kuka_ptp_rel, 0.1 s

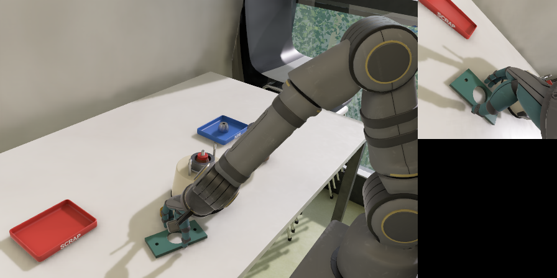R joints -23 15 10 132 -76 32 118, 415 140 760, 0 0 -100, 94 -34 0, 55, tips 13 6 105, 20 74 106, 6 74 105. Torso joints 422. Base. Camera 27 594 1334, 50 -71 -50, -79 -61 6

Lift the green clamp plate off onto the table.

PTP_REL {A1 1.31, A2 -3.34, A3 0.40, A4 -0.22, A5 5.12, A6 -0.05, A7 -7.27}
GRIP(61.7)
SET_thumb({thumb_x 0.0, thumb_y -2.7, thumb_z 0.4})
SET_index({index_x 0.1, index_y 2.1, index_z 0.3})
SET_middle({middle_x 0.5, middle_y 4.2, middle_z 0.1})
